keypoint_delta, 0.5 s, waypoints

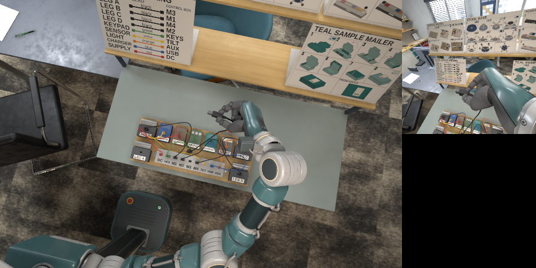R 50 651 156, -67 72 19, 28 0 96, 0, tips 17 36 124, 16 57 125, 6 45 63, -10 43 56, -22 42 51. Base. Camera 2155, -1 99 16, 100 1 0

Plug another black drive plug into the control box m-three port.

R500500500499500496502500504t501527488i505474487m500500500r500500500l501499500 B500500500
